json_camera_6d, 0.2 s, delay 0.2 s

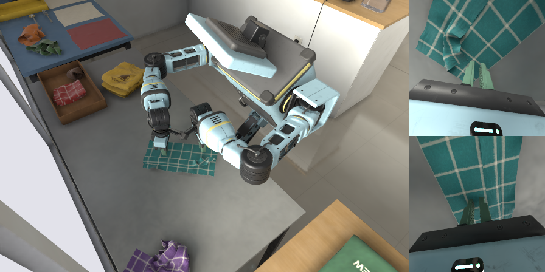R -171 65 1170, -1 66 75, -9 75 -66, 13. L -8 52 1177, 2 67 74, -36 -69 63, 13. Base. Camera 954, 0 -65 -76
{"right": {"position": [-0.171, 0.065, 1.170], "rotation": [0.995, 0.080, -0.052, -0.094, 0.746, -0.659], "gripper": 0.013}, "left": {"position": [-0.008, 0.052, 1.177], "rotation": [-0.933, 0.279, -0.226, -0.359, -0.690, 0.628], "gripper": 0.013}, "base": [0.000, 0.000, 0.000]}

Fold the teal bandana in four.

{"right": {"position": [-0.172, 0.068, 1.173], "rotation": [0.995, 0.080, -0.051, -0.094, 0.746, -0.660], "gripper": 0.013}, "left": {"position": [-0.008, 0.056, 1.182], "rotation": [-0.934, 0.277, -0.226, -0.357, -0.692, 0.627], "gripper": 0.013}, "base": [0.000, 0.000, 0.000]}
